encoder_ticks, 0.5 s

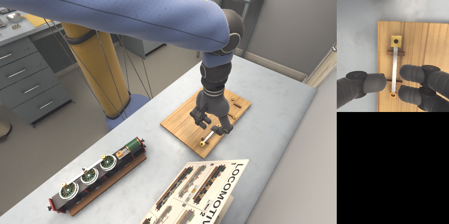R joints 89 52 -110 92 -65 -7 -30, 812 -438 93, 12 -2 -99, -93 36 -12, 15, tips 0 -20 159, 15 18 160, -15 18 160. Torso joints 920. Camera 819 -808 633, -27 55 -79, 92 39 -3
3065,2643,792,3093,1312,1971,1710,15,0,-20,159,15,18,160,-15,18,160,920

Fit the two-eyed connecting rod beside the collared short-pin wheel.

3052,2598,768,3012,1304,2053,1685,15,0,-20,159,15,18,160,-15,18,160,923
